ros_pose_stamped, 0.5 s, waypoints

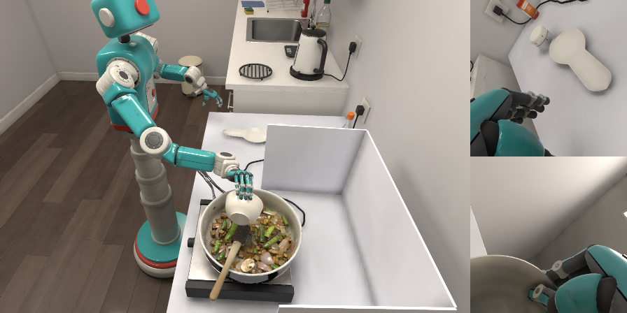R 438 -454 278, 17 -95 -26, 45 -16 88, 0, tips 11 26 82, 14 33 83, 3 31 81, -7 27 79, -17 30 72. L 269 222 115, 0 0 -100, -100 0 0, 63, tips 10 8 81, 14 -69 82, 3 -70 83, -8 -70 80, -19 -69 68. Camera 424 -909 813, -3 75 -66, 100 5 1
right_pose: {position: {x: 0.4384, y: -0.4539, z: 0.2784}, orientation: {x: 0.757, y: 0.238, z: -0.075, w: 0.605}}
right_gripper: {position: 0.0000}
right_thumb: {thumb_x: 0.0108, thumb_y: 0.0256, thumb_z: 0.0818}
right_index: {index_x: 0.0145, index_y: 0.0329, index_z: 0.0829}
right_middle: {middle_x: 0.0028, middle_y: 0.0313, middle_z: 0.0815}
right_ring: {ring_x: -0.0070, ring_y: 0.0266, ring_z: 0.0795}
right_little: {little_x: -0.0174, little_y: 0.0301, little_z: 0.0724}
left_pose: {position: {x: 0.2689, y: 0.2217, z: 0.1154}, orientation: {x: 0.707, y: -0.707, z: -0.001, w: 0.000}}
left_gripper: {position: 0.0634}
left_thumb: {thumb_x: 0.0099, thumb_y: 0.0076, thumb_z: 0.0813}
left_index: {index_x: 0.0139, index_y: -0.0694, index_z: 0.0821}
left_middle: {middle_x: 0.0026, middle_y: -0.0697, middle_z: 0.0827}
left_ring: {ring_x: -0.0083, ring_y: -0.0703, ring_z: 0.0802}
left_little: {little_x: -0.0186, little_y: -0.0686, little_z: 0.0676}

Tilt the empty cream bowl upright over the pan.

right_pose: {position: {x: 0.4270, y: -0.4852, z: 0.2619}, orientation: {x: 0.867, y: 0.185, z: -0.028, w: 0.462}}
right_thumb: {thumb_x: 0.0146, thumb_y: 0.0619, thumb_z: 0.0527}
right_index: {index_x: 0.0099, index_y: 0.0063, index_z: 0.0632}
right_middle: {middle_x: 0.0036, middle_y: 0.0170, middle_z: 0.0705}
right_ring: {ring_x: -0.0067, ring_y: 0.0250, ring_z: 0.0786}
right_little: {little_x: -0.0173, little_y: 0.0301, little_z: 0.0726}
left_pose: {position: {x: 0.2689, y: 0.2214, z: 0.1155}, orientation: {x: 0.707, y: -0.707, z: -0.001, w: 0.000}}
